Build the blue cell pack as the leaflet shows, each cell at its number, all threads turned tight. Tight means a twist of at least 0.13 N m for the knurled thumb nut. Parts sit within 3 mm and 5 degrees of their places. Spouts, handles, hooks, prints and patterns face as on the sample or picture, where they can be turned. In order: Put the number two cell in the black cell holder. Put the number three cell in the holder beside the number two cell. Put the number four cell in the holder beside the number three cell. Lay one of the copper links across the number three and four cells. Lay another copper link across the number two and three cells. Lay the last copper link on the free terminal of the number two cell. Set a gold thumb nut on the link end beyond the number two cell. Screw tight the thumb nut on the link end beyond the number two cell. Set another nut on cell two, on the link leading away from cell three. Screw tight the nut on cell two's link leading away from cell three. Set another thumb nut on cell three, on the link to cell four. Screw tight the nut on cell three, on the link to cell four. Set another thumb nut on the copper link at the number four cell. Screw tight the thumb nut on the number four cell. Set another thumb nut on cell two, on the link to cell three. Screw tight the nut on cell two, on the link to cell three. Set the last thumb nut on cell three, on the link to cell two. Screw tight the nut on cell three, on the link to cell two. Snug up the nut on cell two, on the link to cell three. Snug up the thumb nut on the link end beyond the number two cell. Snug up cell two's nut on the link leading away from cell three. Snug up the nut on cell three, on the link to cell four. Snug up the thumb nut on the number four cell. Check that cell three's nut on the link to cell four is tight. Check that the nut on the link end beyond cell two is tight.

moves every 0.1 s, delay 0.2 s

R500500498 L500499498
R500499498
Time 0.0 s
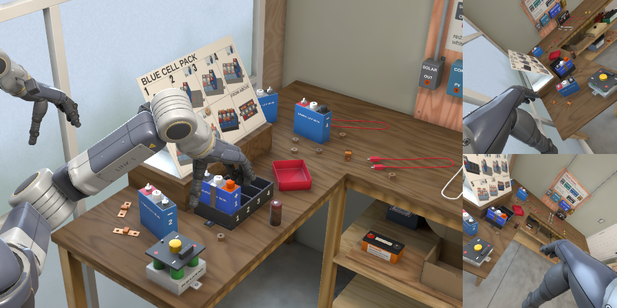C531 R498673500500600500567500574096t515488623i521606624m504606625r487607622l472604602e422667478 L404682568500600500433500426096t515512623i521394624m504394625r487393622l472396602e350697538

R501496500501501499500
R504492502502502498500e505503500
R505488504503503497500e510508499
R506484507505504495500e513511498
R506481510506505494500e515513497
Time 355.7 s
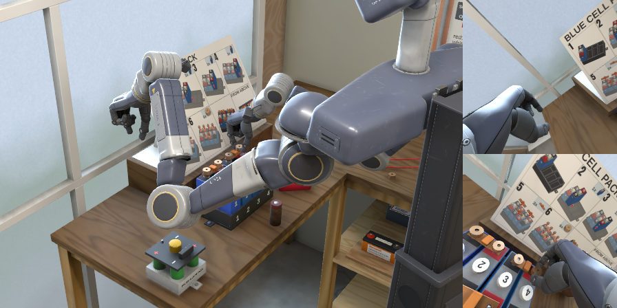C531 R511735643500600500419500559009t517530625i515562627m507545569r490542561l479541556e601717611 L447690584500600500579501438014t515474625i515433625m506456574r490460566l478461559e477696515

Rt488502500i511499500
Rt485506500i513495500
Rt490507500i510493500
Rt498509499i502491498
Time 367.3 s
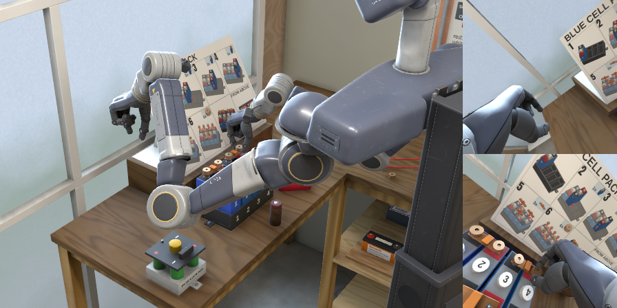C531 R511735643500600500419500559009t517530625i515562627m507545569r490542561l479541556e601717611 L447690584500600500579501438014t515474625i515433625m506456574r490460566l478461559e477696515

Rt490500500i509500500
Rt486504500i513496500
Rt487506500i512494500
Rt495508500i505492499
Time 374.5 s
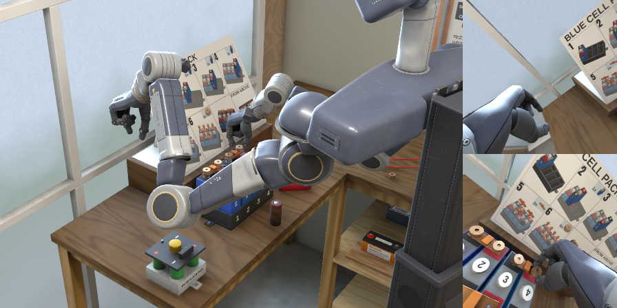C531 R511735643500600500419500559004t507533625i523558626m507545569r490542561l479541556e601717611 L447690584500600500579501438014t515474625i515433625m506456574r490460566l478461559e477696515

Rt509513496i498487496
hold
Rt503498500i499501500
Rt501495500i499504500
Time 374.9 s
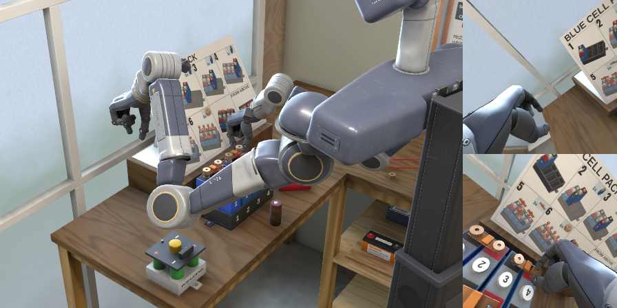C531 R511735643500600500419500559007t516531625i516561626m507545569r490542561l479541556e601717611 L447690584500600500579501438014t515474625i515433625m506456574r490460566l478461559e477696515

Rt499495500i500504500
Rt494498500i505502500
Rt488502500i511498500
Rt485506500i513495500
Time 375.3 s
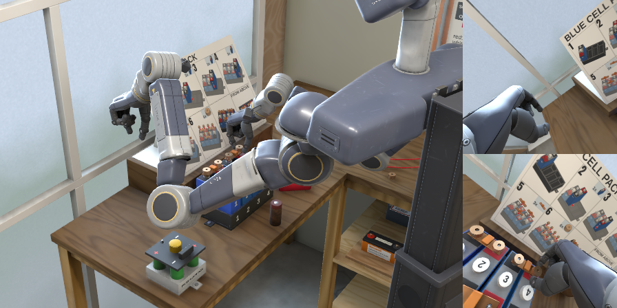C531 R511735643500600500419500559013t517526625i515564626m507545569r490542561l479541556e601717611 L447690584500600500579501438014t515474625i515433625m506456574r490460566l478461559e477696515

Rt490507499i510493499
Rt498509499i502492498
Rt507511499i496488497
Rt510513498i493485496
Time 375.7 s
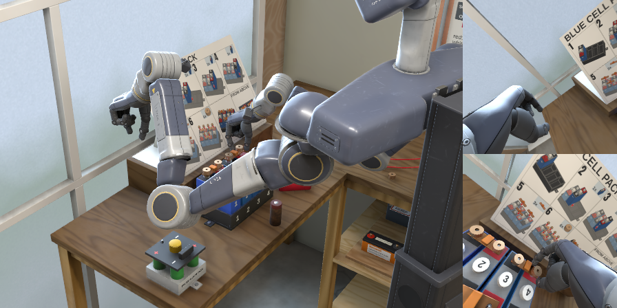C531 R511735643500600500419500559006t502532625i529560626m507545569r490542561l479541556e601717611 L447690584500600500579501438014t515474625i515433625m506456574r490460566l478461559e477696515

Rt511508499i495490497
Ri495490497
R501500499t511507498i494491496
Rt511508498i494490496
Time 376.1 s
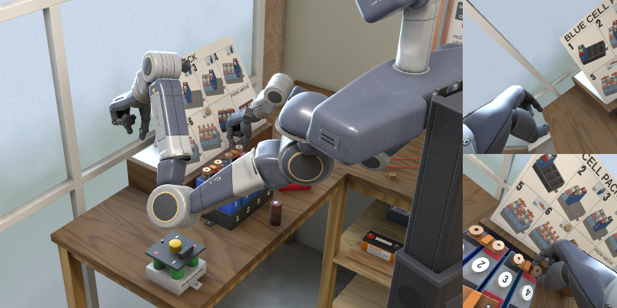C531 R511735643500600500420500559000t505536624i527556626m507545569r490542561l479541556e601717611 L447690584500600500579501438014t515474625i515433625m506456574r490460566l478461559e477696515

Rt512509497i494490495
Ri495489496
Rt511512496i495488495
Rt511513496
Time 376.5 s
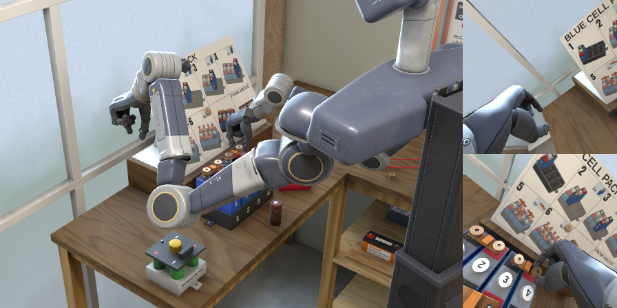C531 R511735643500600500419500559005t508532625i522559626m507545569r490542561l479541556e601717611 L447690584500600500579501438014t515474625i515433625m506456574r490460566l478461559e477696515

Ri499487496
Rt504500500i499501500
Rt502496500i499504500
hold
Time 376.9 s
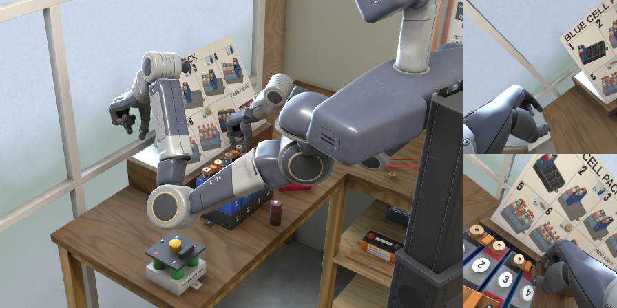C531 R511735643500600500419500559007t516530625i516561626m507545569r490542561l479541556e601717611 L447690584500600500579501438014t515474625i515433625m506456574r490460566l478461559e477696515

Rt496497499i502502499
Rt490500500i509500500
Rt486504500i513497500
Rt487506500i512494500
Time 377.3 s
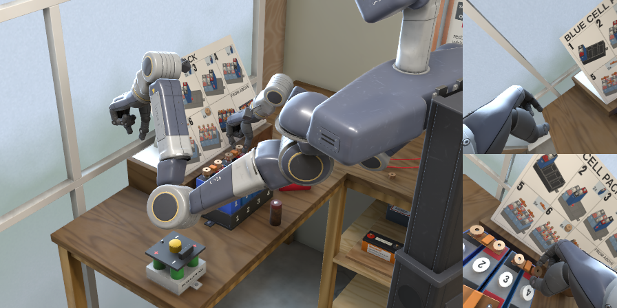C531 R511735643500600500419500559013t516527625i516564626m507545569r490542561l479541556e601717611 L447690584500600500579501438014t515474625i515433625m506456574r490460566l478461559e477696515

Rt494508499i505492499
Rt503511499i498489498
Rt509513498i493486496
Rt511508500
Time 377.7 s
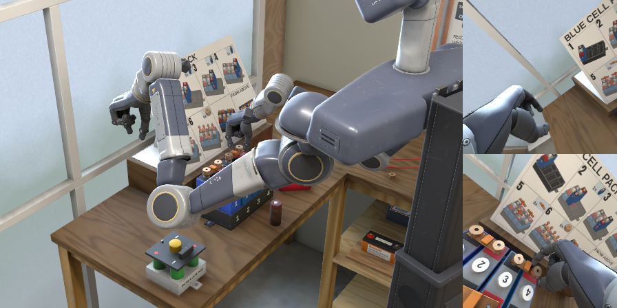C531 R511735643500600500420500559004t502533624i530559626m507545569r490542561l479541556e601717611 L447690584500600500579501438014t515474625i515433625m506456574r490460566l478461559e477696515

Rt511507499
Ri495491497
Rt511508498i495490496
Rt511509497i494490495
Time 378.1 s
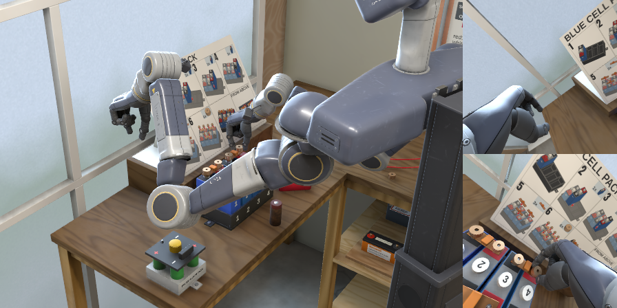C531 R511735643500600500419500559001t505535625i526556626m507545569r490542561l479541556e601717611 L447690584500600500579501438014t515474625i515433625m506456574r490460566l478461559e477696515

Rt512510496i495489495
Rt512511496i495489495
Ri496488496
Rt509514496
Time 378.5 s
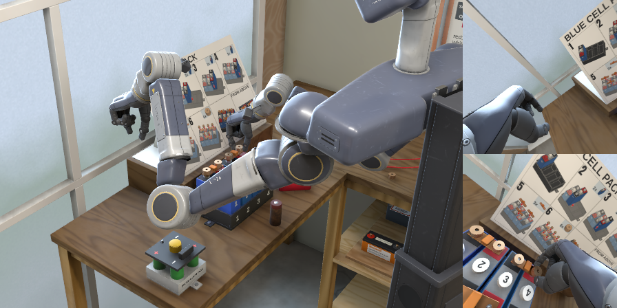C531 R511735643500600500419500559006t510531625i521559626m507545569r490542561l479541556e601717611 L447690584500600500579501438014t515474625i515433625m506456574r490460566l478461559e477696515

Rt504500500i498500500
Rt502498500i499502500
Rt501496500i499504500
Rt499497499i501503499
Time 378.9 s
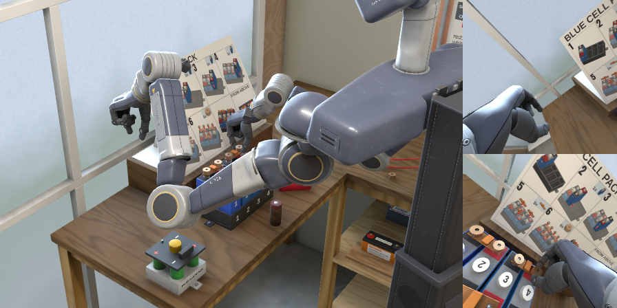C531 R511735643500600500419500559008t517530625i515561626m507545569r490542561l479541556e601717611 L447690584500600500579501438014t515474625i515433625m506456574r490460566l478461559e477696515

R502500500t493498500i506501500
Rt487502500i511498500
Rt486506500i513494500
Rt491508500i508493500
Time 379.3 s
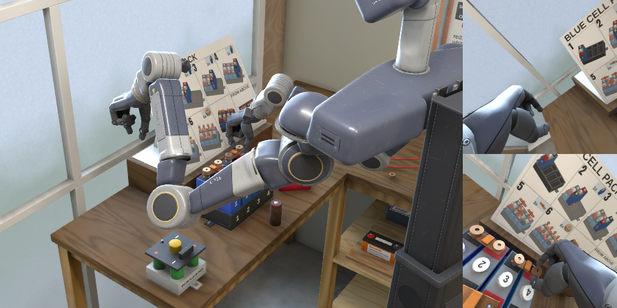C531 R511735643500600500419500559013t515527624i517564626m507545569r490542561l479541556e601717611 L447690584500600500579501438014t515474625i515433625m506456574r490460566l478461559e477696515

Rt500510499i501491498
Rt507512499i495488497
Rt510512498i493486496
Rt510507499i494489497
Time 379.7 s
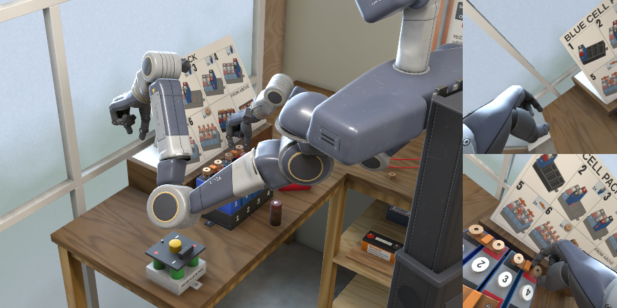C531 R511735643500600500420500559001t503535624i528557626m507545569r490542561l479541556e601717611 L447690584500600500579501438014t515474625i515433625m506456574r490460566l478461559e477696515

Rt511507499
Rt511507498i495490495
Rt511509497i495490495
Rt512510497i495489495
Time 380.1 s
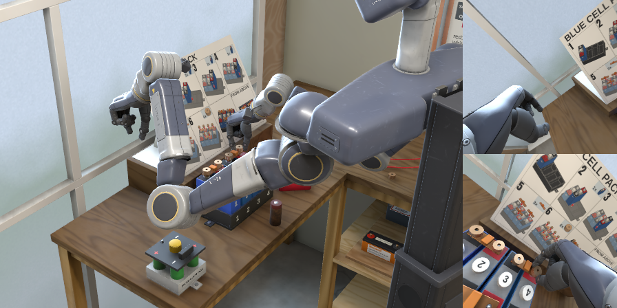C531 R511735643500600500419500559002t506534625i525557627m507545569r490542561l479541556e601717611 L447690584500600500579501438014t515474625i515433625m506456574r490460566l478461559e477696515

Ri495489495
Rt511512496
Ri497487496
Rt508514496
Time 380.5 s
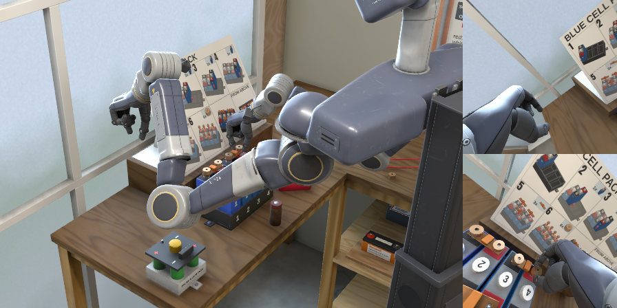C531 R511735643500600500419500559006t511531625i519560626m507545569r490542561l479541556e601717611 L447690584500600500579501438014t515474625i515433625m506456574r490460566l478461559e477696515

Rt504499500i498500500
Rt502496500i499503500
Rt500495499i499504499
Rt496497499i504502499
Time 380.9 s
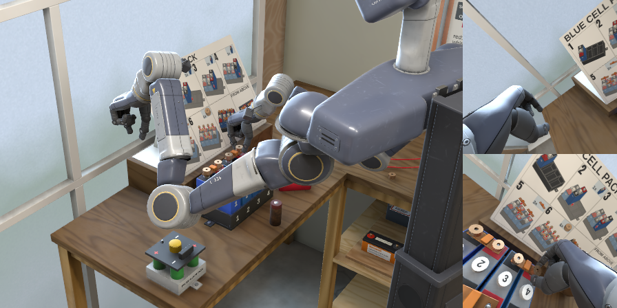C531 R511735643500600500419500559008t516530625i515561627m507545569r490542561l479541556e601718611 L448690584500600500579501438014t515474625i515433625m506456574r490460566l478461559e477696515

Rt490501500i510499500
Rt486505500i513495500
Rt488507500i510493500
Rt496509500i504492499
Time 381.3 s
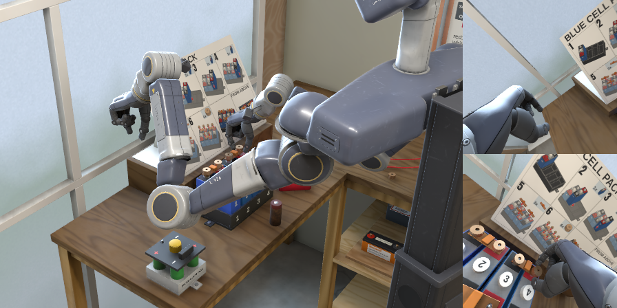C531 R511735642500600500419500559013t510527624i522564626m507545569r490542561l479541556e601718611 L447690584500600500579501438014t515474625i515433625m506456574r490460566l478461559e477696515

Rt505511499i497489498
Rt510513498i494486496
Rt511508499i494489497
hold
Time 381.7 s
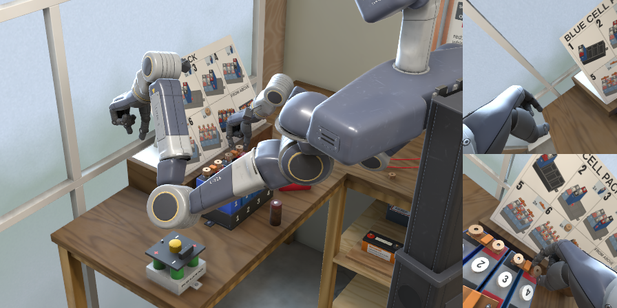C531 R511735643500600500420500559000t504536624i528557626m507545569r490542561l479541556e601717611 L447690584500600500579500438014t515474625i515433625m506456574r490460566l478461559e477696515

Rt511507499i494490496
Rt510508498i494489495
Rt510509497i494489495
Rt510510496i494488495
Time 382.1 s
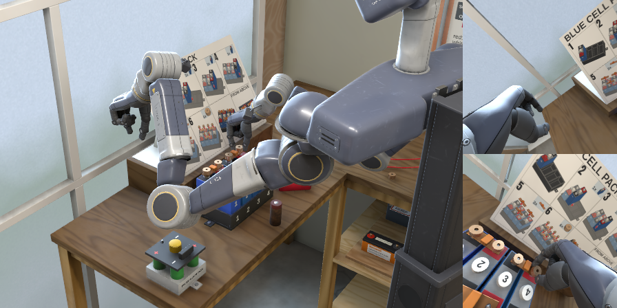C531 R511735643500600500419500559003t507534625i525558627m507545569r490542561l479541556e601717611 L447690584500600500579501438014t515474625i515433625m506456574r490460566l478461559e477696515

Rt510511496
Rt509512496i497487495
Rt507513496
Rt503499500i499500500
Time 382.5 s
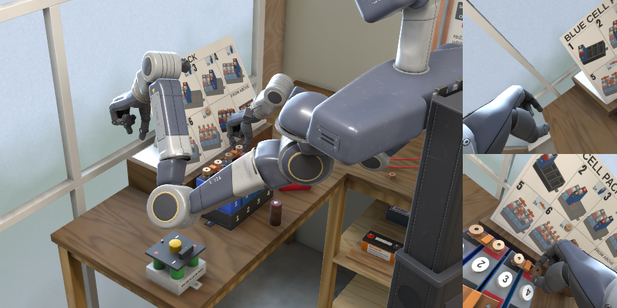C531 R511735643500600500419500559006t513531625i518560626m507545569r490542561l479541556e601717611 L447690584500600500579501438014t515474625i515433625m506456574r490460566l478461559e477696515

Rt501496500i499503500
Rt501495500i500504500
Rt497496499i502503499
Rt491499500i507501500
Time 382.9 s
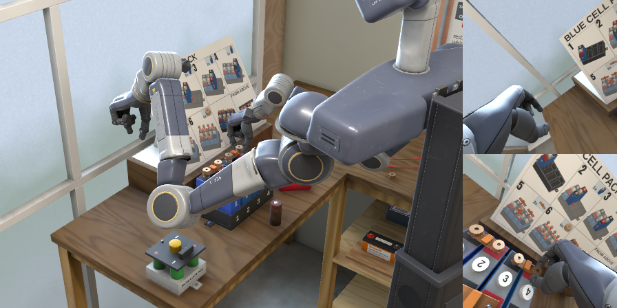C531 R511735643500600500419500559010t517529625i515563626m507545569r490542561l479541556e601718611 L448690584500600500579501438014t515474625i515433625m506456574r490460566l478461559e477696515

Rt486503500i512497500
Rt486506500i512494500
Rt493508499i507492499
Rt502511499i499490498
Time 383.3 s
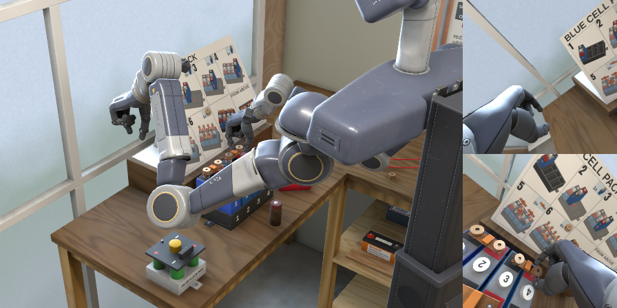C531 R511735643500600500419500559012t507528625i524563626m507545569r490542561l479541556e601717611 L447690584500600500579501438014t515474625i515433625m506456574r490460566l478461559e477696515

Rt509513499i494487497
Rt510512498i494487496
Rt510507499i495490497
Rt510507499i495490496
